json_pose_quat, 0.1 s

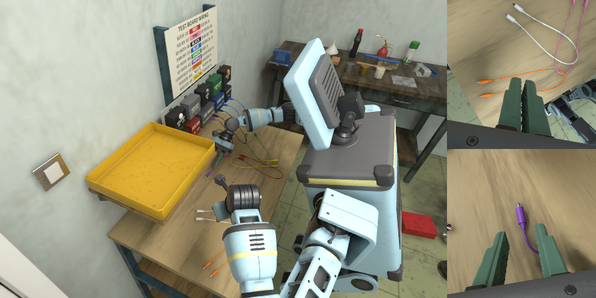R 614 -82 54, 12 70 -71, 99 -16 1, 31. L 352 299 276, 34 -28 -90, -64 -77 0, 4. Base. Camera 143 738 981, 34 -67 -66, -89 -46 1
{"right": {"position": [0.614, -0.082, 0.054], "rotation": [0.246, -0.701, -0.601, -0.294], "gripper": 0.031}, "left": {"position": [0.352, 0.299, 0.276], "rotation": [0.076, 0.916, -0.332, 0.214], "gripper": 0.004}, "base": [0.000, 0.000, 0.000]}

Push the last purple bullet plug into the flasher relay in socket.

{"right": {"position": [0.615, -0.077, 0.048], "rotation": [0.244, -0.697, -0.606, -0.296], "gripper": 0.025}, "left": {"gripper": 0.007}}
